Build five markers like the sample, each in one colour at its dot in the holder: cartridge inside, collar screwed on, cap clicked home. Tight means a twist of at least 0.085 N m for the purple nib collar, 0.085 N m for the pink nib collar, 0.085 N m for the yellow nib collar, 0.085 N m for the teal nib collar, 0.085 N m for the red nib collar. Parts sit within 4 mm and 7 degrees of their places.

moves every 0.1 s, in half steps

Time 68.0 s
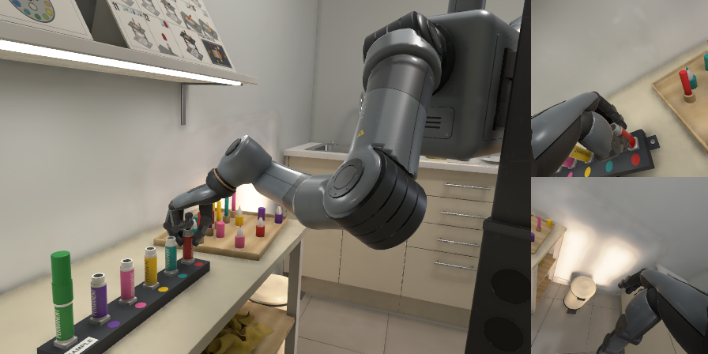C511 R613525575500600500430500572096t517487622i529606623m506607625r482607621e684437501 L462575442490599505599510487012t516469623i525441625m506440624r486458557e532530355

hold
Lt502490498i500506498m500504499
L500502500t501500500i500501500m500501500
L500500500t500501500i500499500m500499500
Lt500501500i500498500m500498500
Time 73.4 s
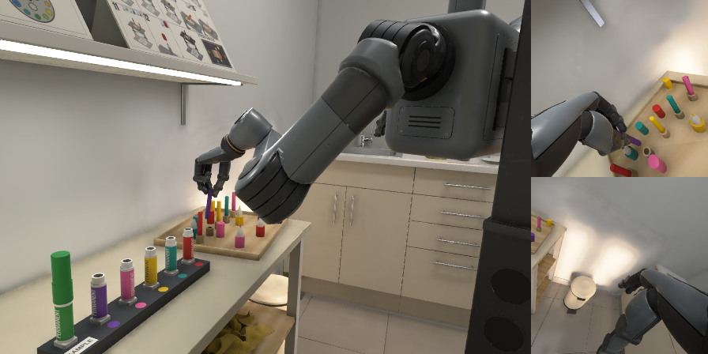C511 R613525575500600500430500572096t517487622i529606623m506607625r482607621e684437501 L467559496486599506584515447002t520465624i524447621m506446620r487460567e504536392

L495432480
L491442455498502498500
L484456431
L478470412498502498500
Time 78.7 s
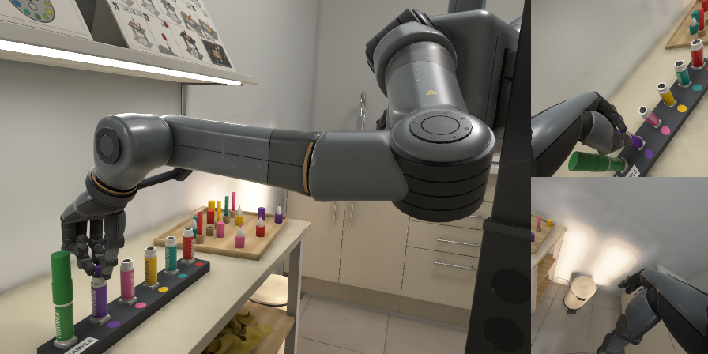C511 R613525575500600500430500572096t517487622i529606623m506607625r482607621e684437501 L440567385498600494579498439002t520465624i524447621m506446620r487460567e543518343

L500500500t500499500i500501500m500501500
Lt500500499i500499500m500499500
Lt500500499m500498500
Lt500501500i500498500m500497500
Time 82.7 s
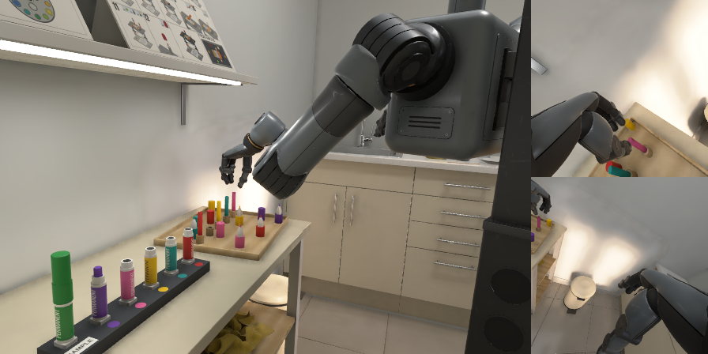C511 R613525575500600500430500572096t517487622i529606623m506607625r482607621e684437501 L480563541487599505579514440027t517475624i525432625m506431624r487460567e510537435

hold
hold
hold
hold
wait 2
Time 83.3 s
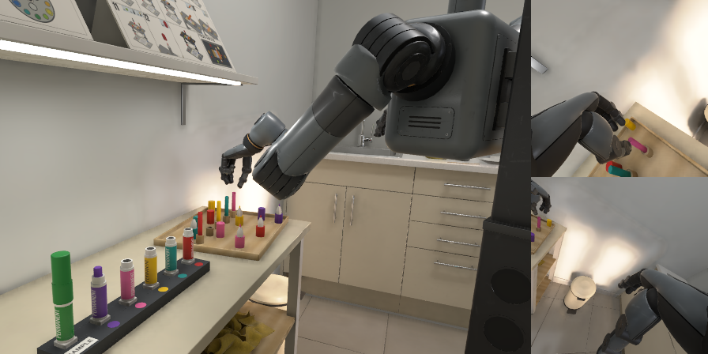C511 R613525575500600500430500572096t517487622i529606623m506607625r482607621e684437501 L480563541487599505579514440027t517475624i525432625m506431624r487460567e510537435

L498518498
L498536498500498500500
L500542500
L502538500
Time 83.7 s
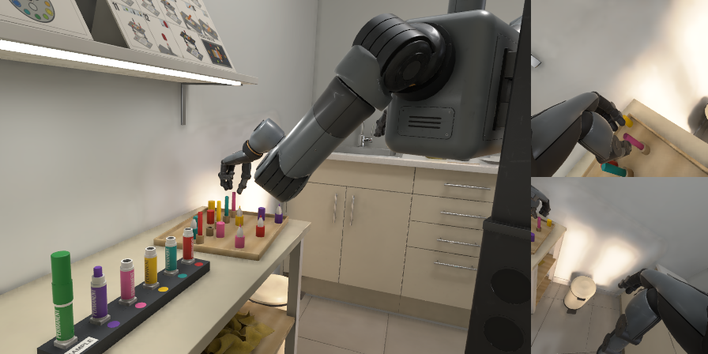C511 R613525575500600500430500572096t517487622i529606623m506607625r482607621e684437501 L479568541487599505579514440027t517475624i525432625m506431624r487460567e511538434

L502522500
hold
hold
L500500500
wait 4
Lt500495501i500503501m500503501
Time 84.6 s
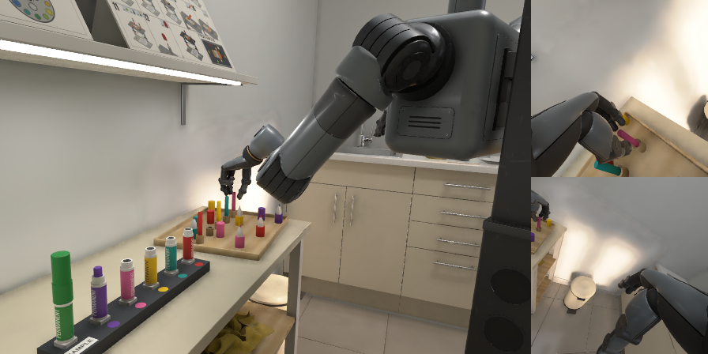C511 R613525575500600500430500572096t517487622i529606623m506607625r482607621e684437501 L480572541487599505579514440027t517475624i525432625m506431624r487460567e511538434

Li500505499m500506498
Lt500494501i499506499
Lt501492500i499506499m500506498
Lt501492499i500505499m500505499
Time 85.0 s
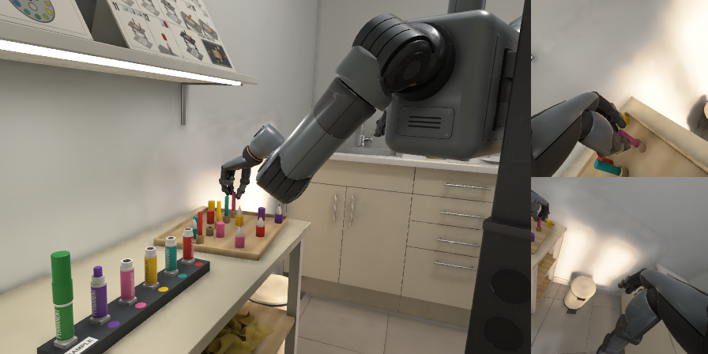C511 R613525575500600500430500572096t517487622i529606623m506607625r482607621e684437501 L480572541487599505579514440014t518469625i525438624m506438623r487460567e511538434

Li500506498m500505499
Li500506498m500505498
Li500505498m500505498
Lt501497499i500505498m500505498
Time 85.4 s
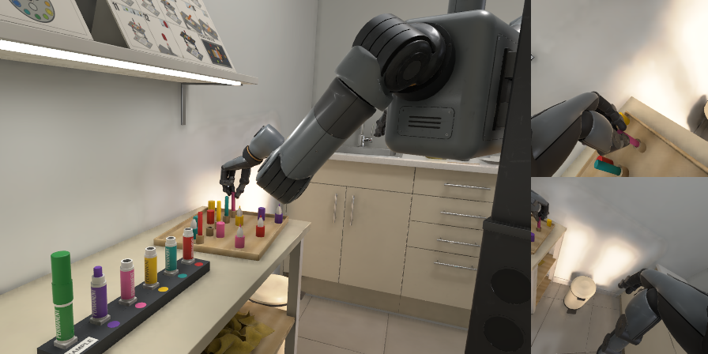C511 R613525575500600500430500572096t517487622i529606623m506607625r482607621e684437501 L480572541487599505579514440005t518465624i524443622m506443621r487460567e511538434

Li500505498m500505497
Lt501495499m500505497
Lt501493498m500505497
L500498500t501491498i500504499
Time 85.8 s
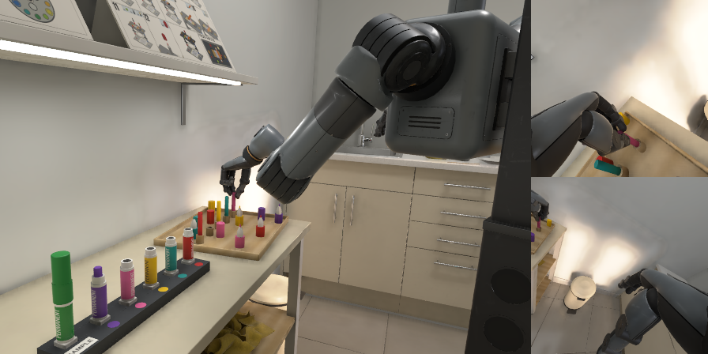C511 R613525575500600500430500572096t517487622i529606623m506607625r482607621e684437501 L480572541487599505579514440004t519466624i524445622m506446620r487460567e511538434

L500486500t501490497m500504498
L500468502
L500446500e486486505
L500430498
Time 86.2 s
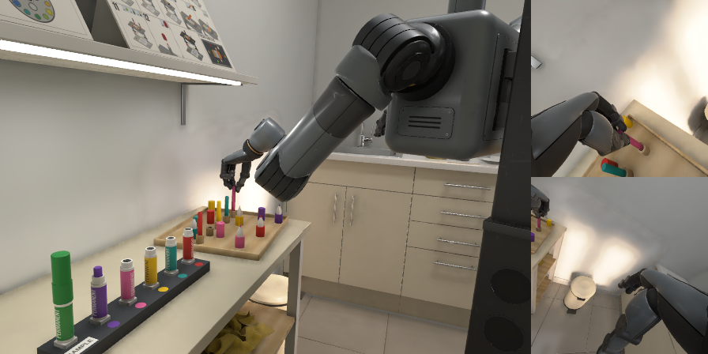C511 R613525575500600500430500572096t517487622i529606623m506607625r482607621e684437501 L480566541487599506579514440003t519465624i524445622m506446620r487460567e510537434

L498424494
L497428488
L492440465
L486454443
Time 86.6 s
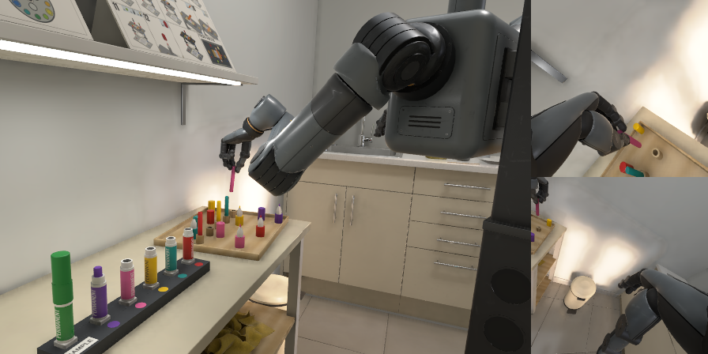C511 R613525575500600500430500572096t517487622i529606623m506607625r482607621e684437501 L479550538486599506579514440003t519465624i524445622m506446620r487460567e507535434

L479470420498500498500
L476480404e485512425
L476490398e490512413
L477496396498500498500e498510412
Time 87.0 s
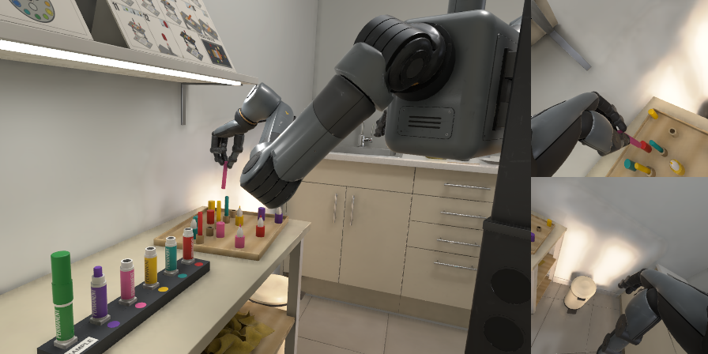C511 R613525575500600500430500572096t517487622i529606623m506607625r482607621e685437501 L474545518487599505579514440003t519465624i524445622m506446620r487460567e504538418

L475498396496500498500
L475498396496500498500
L475498396
L475498396496500498500
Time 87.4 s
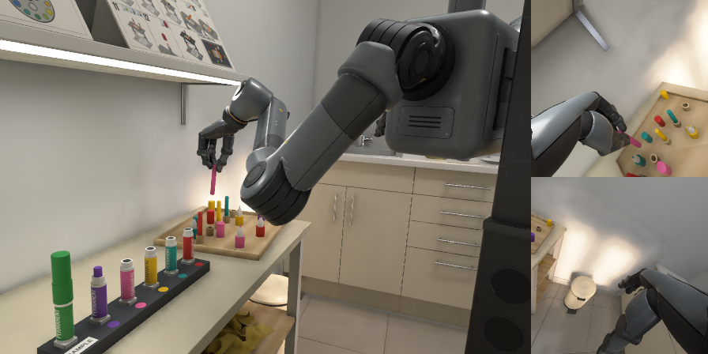C511 R613525575500600500430500572096t517487622i529606623m506607625r482607621e684437501 L469544496488599504579512440003t519465624i524445622m506446620r487460567e506539398

L475496396496500496500
L476496398
L474496398498498498500
L475496396496498498500
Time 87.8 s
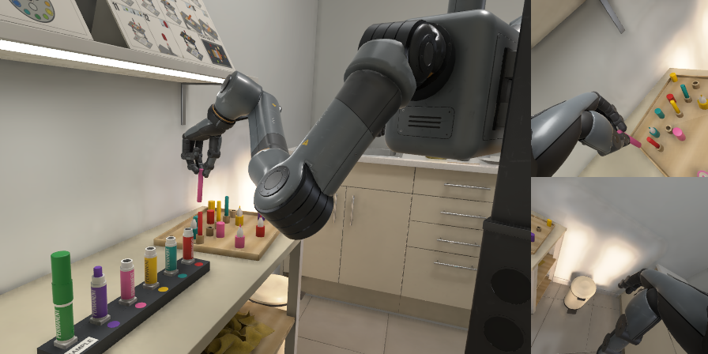C511 R613525575500600500430500572096t517487622i529606623m506607625r482607621e684437501 L463544473490599503579509440003t519465624i524445622m506446620r487460567e513537379

L476496398
L476498398498500498500
L474498398498500498500
L474496398498500498500
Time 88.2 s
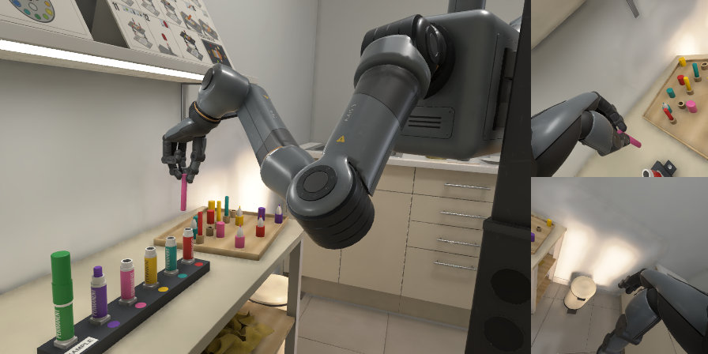C511 R613525575500600500430500572096t517487622i529606623m506607625r482607621e684437501 L459543453492600502579508440003t519465624i524445622m506446620r487460567e523534364

L476496398496500498500
L476496398496500498500
L474496398
L474498398498498498500
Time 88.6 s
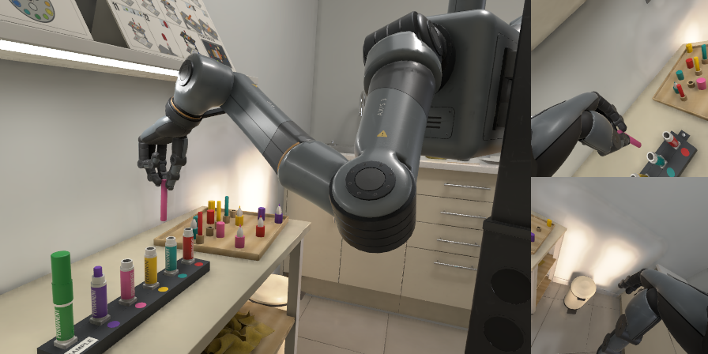C511 R613525575500600500430500572096t517487622i529606623m506607625r482607621e684437501 L452542428493600500579505439003t519465624i524445622m506446620r487460567e534532356

L475500396
L476502400498500498500
L478510408
L483518425
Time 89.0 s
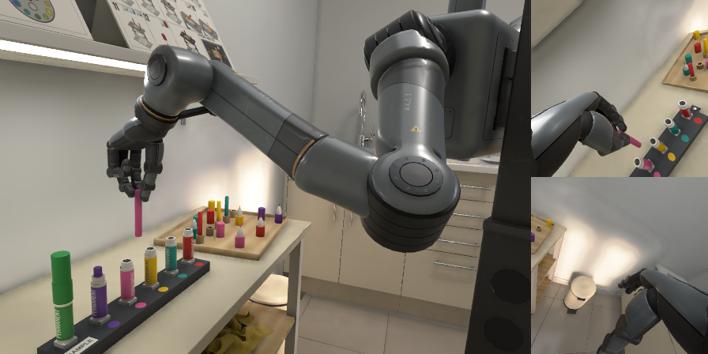C511 R613525575500600500430500572096t517487622i529606623m506607625r482607621e684437501 L447543406495600499579504439003t519465624i524445622m506446620r487460567e541529351

L489524451
L494524476498500500500
L497514492
hold
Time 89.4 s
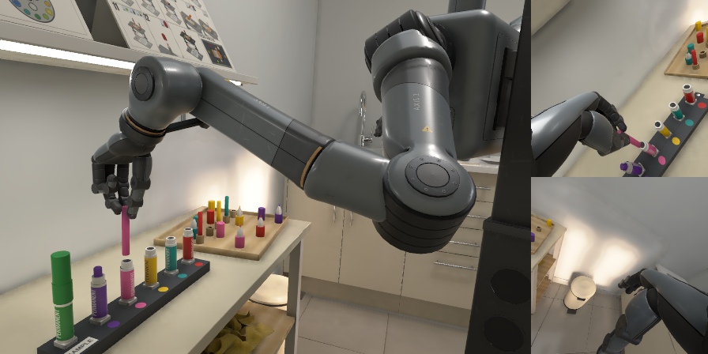C511 R613525575500600500430500572096t517487622i529606623m506607625r482607621e684437501 L445547399495600498579503439003t519465624i524445622m506446620r487460567e544529351

hold
L502500500
hold
L500504500502500498500
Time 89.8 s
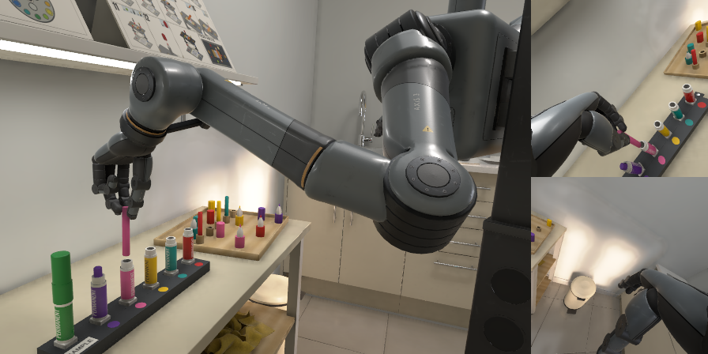C511 R613525575500600500430500572096t517487622i529606623m506607625r482607621e684437501 L446547399495600498579503439003t519465624i524445622m506446620r487460567e544529351

L498506502
L498508500504500496500
L498510500504500496500
L498510500
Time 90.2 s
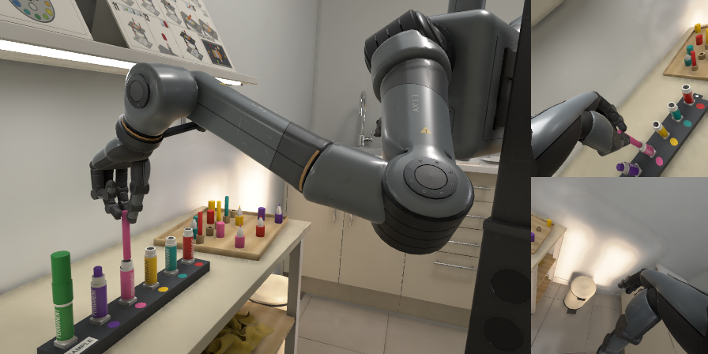C511 R613525575500600500430500572096t517487622i529606623m506607625r482607621e684437501 L445549399497600501580503439003t519465624i524445622m506446620r487460567e543530351

L500508500
L500506500
L500506500
L500504500
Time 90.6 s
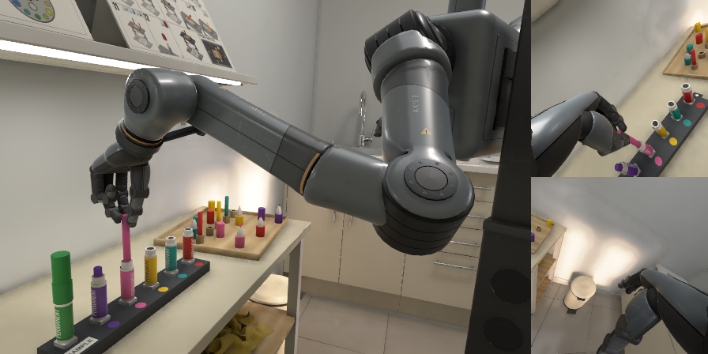C511 R613525575500600500430500572096t517487622i529606623m506607625r482607621e684437501 L445551399497600501579503439003t519465624i524445622m506446620r487460567e544530352

hold
hold
L502508500
L502516500
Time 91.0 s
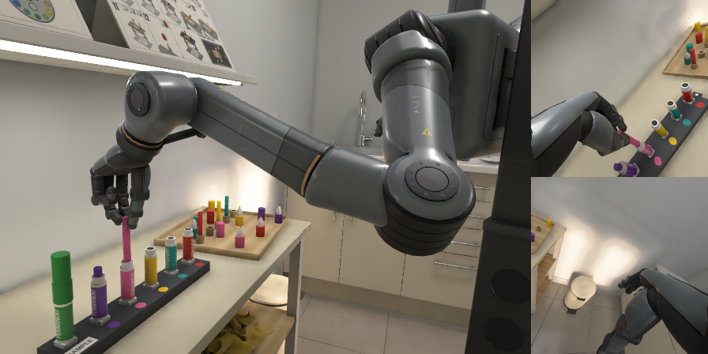C511 R613525575500600500430500572096t517487622i529606623m506607625r482607621e684437501 L445552399497600501579503439003t519465624i524445622m506446620r487460567e544530352

L500526500
L500532500
L500538500
L500542500
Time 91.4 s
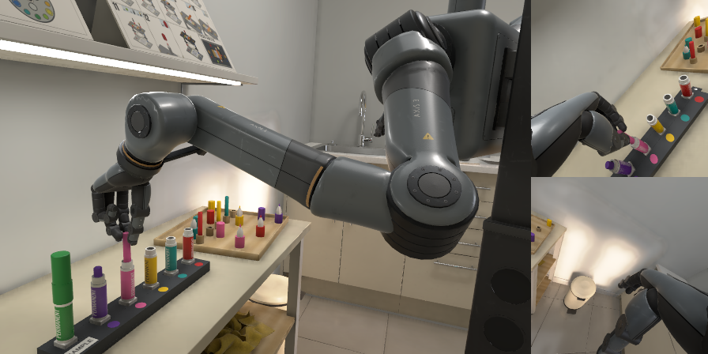C511 R613525575500600500430500572096t517487622i529606623m506607625r482607621e684437501 L445560399497600501580503439003t519465624i524445622m506446620r487460567e546532353

L500540500
L500534500
L500524498
L500516500
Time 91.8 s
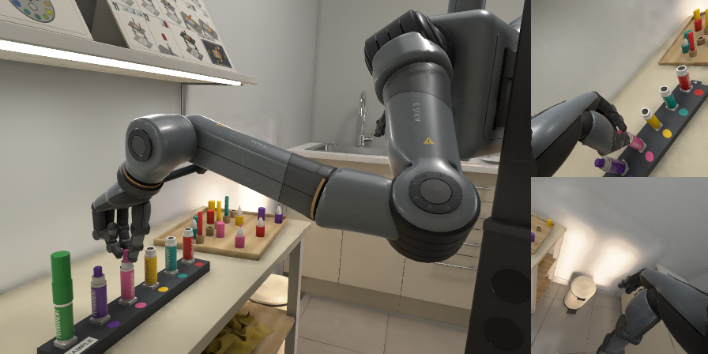C511 R613525575500600500430500572096t517487622i529606623m506607625r482607621e684437501 L445566399497600501579503439003t519465624i524445622m506446620r487460567e548533354

hold
hold
hold
L500502500t499499500m500503499
Lt500499500i500501500m500501500
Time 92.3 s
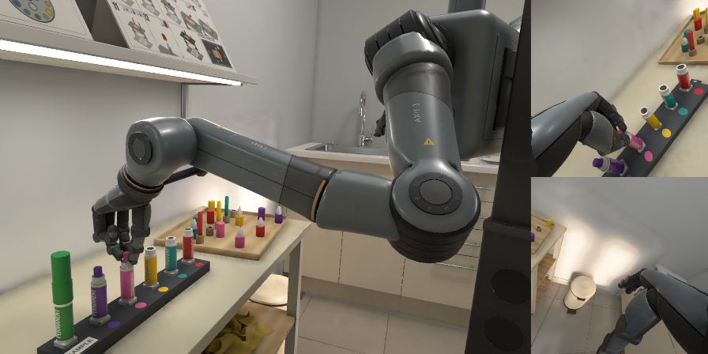C511 R613525575500600500430500572096t517487622i529606623m506607625r482607621e684437501 L445567399497600501579503439003t519465624i524445622m506446620r487460567e548534354

Lt500500499i500499500m500499500
L500500500t500500499i500498500m500498500
Lt500501499i500497500m500497500
L500494500t500502500i500497500m500497500
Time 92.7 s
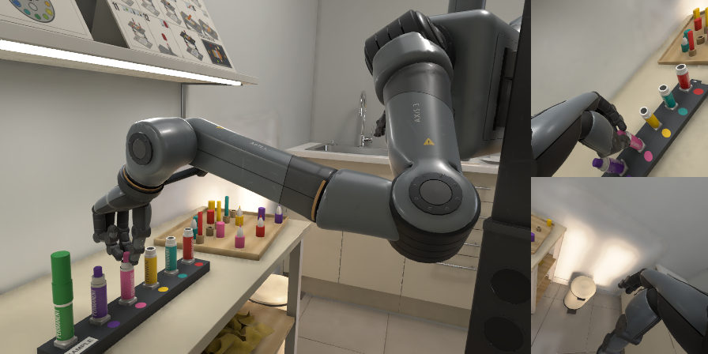C511 R613525575500600500430500572096t517487622i529606623m506607625r482607621e684437501 L445567399497600501579503439006t519467624i524443622m506444620r487460567e548534354

L500478500t500507500i501493501m500493501
L502460502t499509500i501490502m500490503
L503450514t498506500m500491504
L506448530
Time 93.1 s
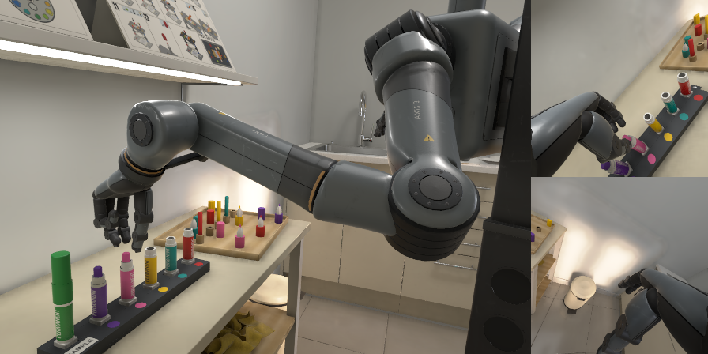C511 R613525575500600500430500572096t517487622i529606623m506607625r482607621e684437501 L446560400497600501580503439024t518475624i525434624m506434623r487460567e546532353

L512460559502500502500
L519478583i500499501m500499501
L524492598500502502500
L523502606500504502500m500499500
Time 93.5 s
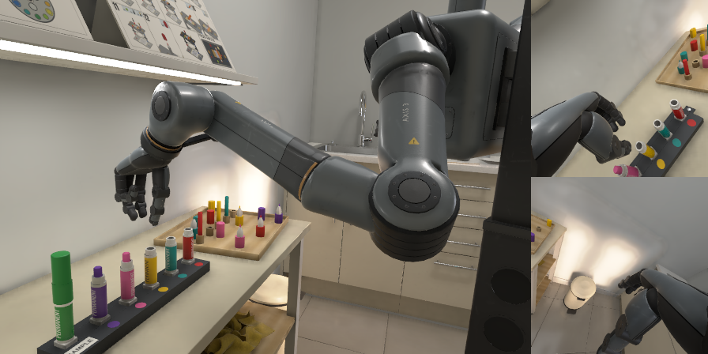C511 R613525575500600500430500572096t517487622i529606623m506607625r482607621e684437501 L449554417496600502579504439027t517475624i525432625m506432625r487460567e542534356

L523508608502504504500
L523510606
L525510606502502504500
L525510606502504504500
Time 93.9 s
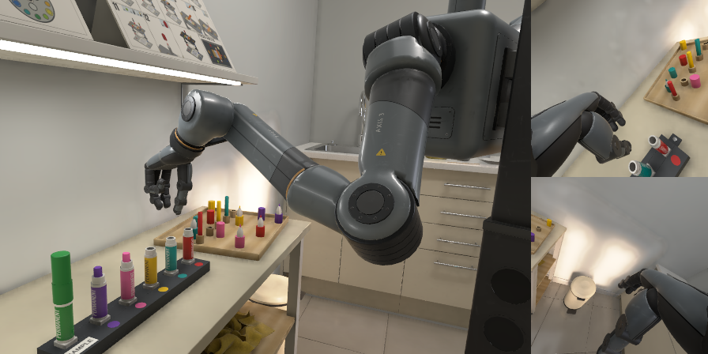C511 R613525575500600500430500572096t517487622i529606623m506607625r482607621e684437501 L455556440493600502578507438027t517475624i525432625m506431624r487460567e536539363

L525512606502504504500
L525512608
L525512608502502504500
L525510606502504504500
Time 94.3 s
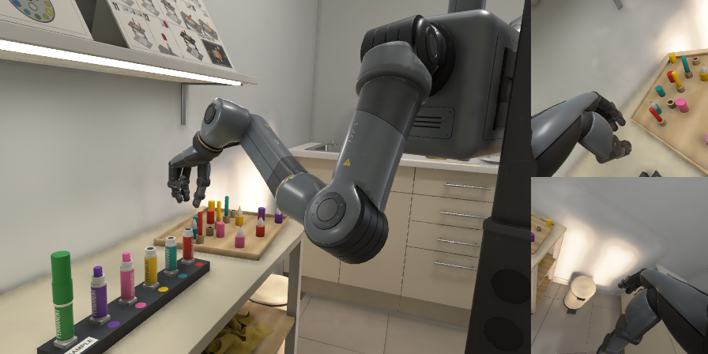C511 R613525575500600500430500572096t517487622i529606623m506607625r482607621e684437501 L460558461491600503577509436027t517475624i525432625m506431624r487460567e529544376

L525510606502504504500
L525510606
L523512606502502502500
L523512606502504504500
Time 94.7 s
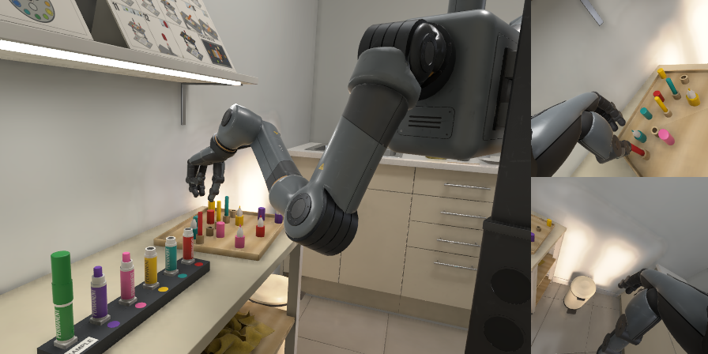C511 R613525575500600500430500572096t517487622i529606623m506607625r482607621e684437501 L466561487489599504575511435027t517475624i525432625m506431624r487460567e523548392

L523510604
L522508594502502502500
L519508575
L515506555502502502500
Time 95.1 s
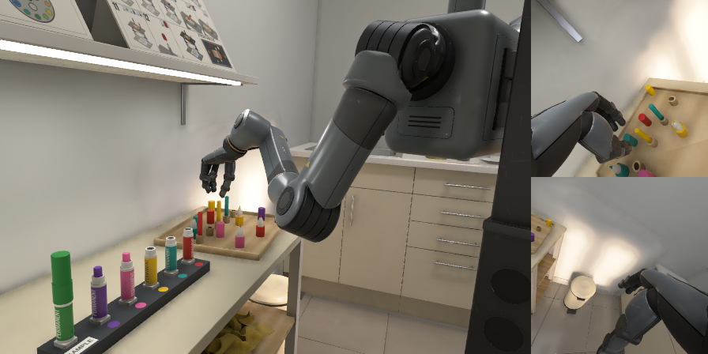C511 R613525575500600500430500572096t517487622i529606623m506607625r482607621e684437501 L470563508487599504574513434027t517475624i525432625m506431624r487460567e520548408

L506502528
hold
hold
hold
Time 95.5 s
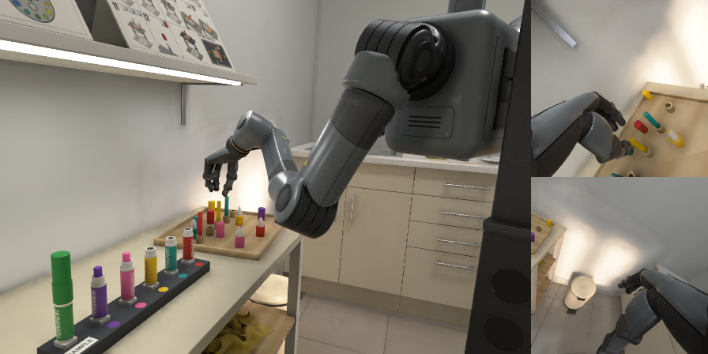C511 R613525575500600500430500572096t517487622i529606623m506607625r482607621e684437501 L471563512486599505573514433027t517475624i525432625m506431624r487460567e520548411

hold
hold
L502518498
L502538498
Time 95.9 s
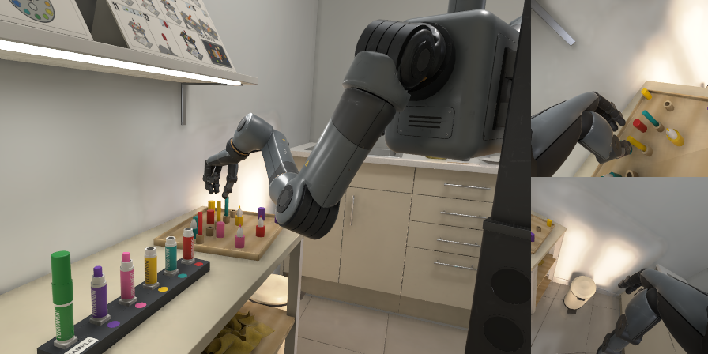C511 R613525575500600500430500572096t517487622i529606623m506607625r482607621e684437501 L471566511486599505573514433027t517475624i525432625m506431624r487460567e520548410

L500542498
L500536500
L500522500
hold
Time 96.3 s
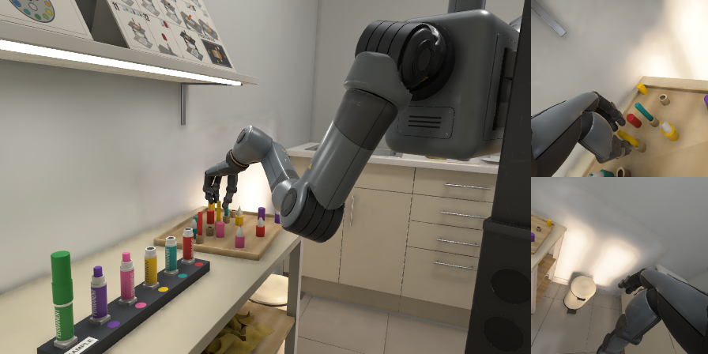C511 R613525575500600500430500572096t517487622i529606623m506607625r482607621e684437501 L471572511486599505573514433027t517475624i525432625m506431624r487460567e522549409

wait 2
Lt501495500i500503500m500503500
Li499506498m500506498
Lt501495500
Lt501494500i499506498m500505498
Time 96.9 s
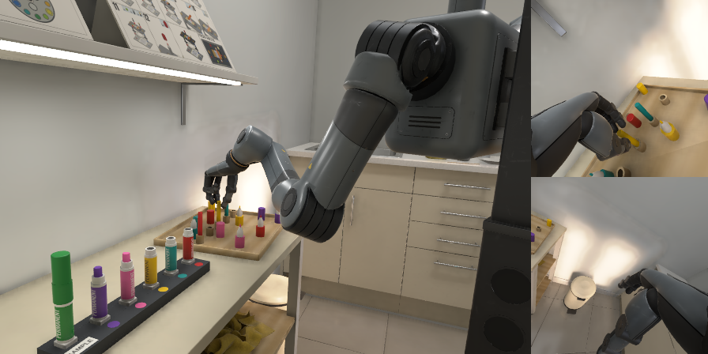C511 R613525575500600500430500572096t517487622i529606623m506607625r482607621e684437501 L471572511486599505573514433017t518470624i525437623m506437623r487460567e522549409

Lt501494500m500505499
Lt501494500i500504500m500504499
Li500504500m500504499
Lt500498500i500504499m500504499
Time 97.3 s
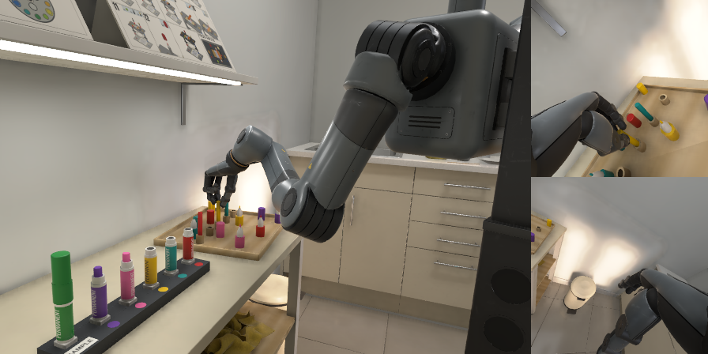C511 R613525575500600500430500572096t517487622i529606623m506607625r482607621e684437501 L471572511486599505573514433006t519464624i525441623m506441622r487460567e522549409

Lt500498500i500506498m500504499
Lt500496499i500506498m500505498
Lt501494499i500506498m500505498
Lt501494498m500505497
